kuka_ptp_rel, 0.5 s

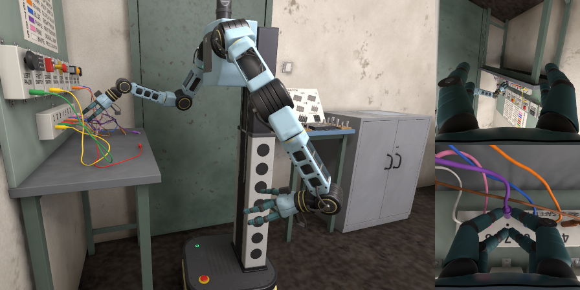R joints 22 19 -19 93 15 -58 -77, 647 -203 945, 76 11 -64, -14 99 0, 8, tips 19 -12 131, 19 12 130, -19 7 129, -19 -4 128. L joints -13 50 -118 43 67 98 -97, 3 365 724, 64 -67 -39, 68 72 -12, 112, tips 19 66 131, 19 -66 131, -19 -66 131, -19 66 131. Torso joints 760. Base. Camera 290 1053 1101, -20 -95 -24, -98 20 2

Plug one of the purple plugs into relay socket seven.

R: PTP_REL {A1 2.10, A2 -0.76, A3 -0.45, A4 -2.50, A5 0.13, A6 0.29, A7 -0.37}
R: GRIP(0.0)
R: SET_index({index_x 0.0, index_y 1.0, index_z 1.0})
R: SET_middle({middle_x 0.0, middle_y 1.0, middle_z 0.2})
